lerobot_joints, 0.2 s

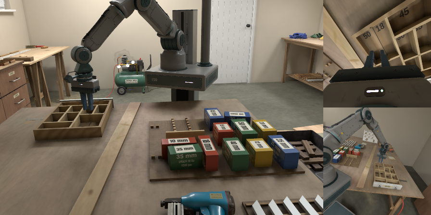R joints 3 52 -22 86 24 47 -36, 621 -168 108, 0 0 -100, 5 -100 0, 19. Torso joints 587. Base. Camera 1479 575 485, -86 -39 -34, -41 91 -3
{"j1.pos": 2.8, "j2.pos": 51.6, "j3.pos": -21.6, "j4.pos": 86.1, "j5.pos": 23.8, "j6.pos": 46.8, "j7.pos": -36.4, "grip.pos": 17, "t1.pos": 586.9, "forward.pos": 0.0, "left.pos": 0.0, "turn_left.pos": 0.0}

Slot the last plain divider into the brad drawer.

{"j1.pos": -4.5, "j2.pos": 49.9, "j3.pos": -23.4, "j4.pos": 90.6, "j5.pos": 26.0, "j6.pos": 44.9, "j7.pos": -24.2, "grip.pos": 17, "t1.pos": 586.9, "forward.pos": 0.0, "left.pos": 0.0, "turn_left.pos": 0.0}
